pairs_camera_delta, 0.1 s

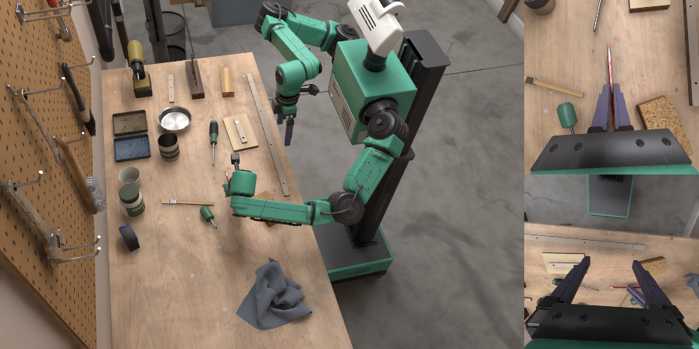R 67 -134 1437, -3 59 80, 23 79 -57, 80. L -92 54 1470, -19 13 97, 95 -23 21, 6. Camera 2134, 3 -60 -80

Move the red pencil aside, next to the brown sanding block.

R: position x=+0 y=+0 z=+0 rotation rx=-0.1 ry=-0.1 rz=+0.0 | L: position x=+1 y=+0 z=+1 rotation rx=+0.1 ry=+0.1 rz=+0.0 grip=-6
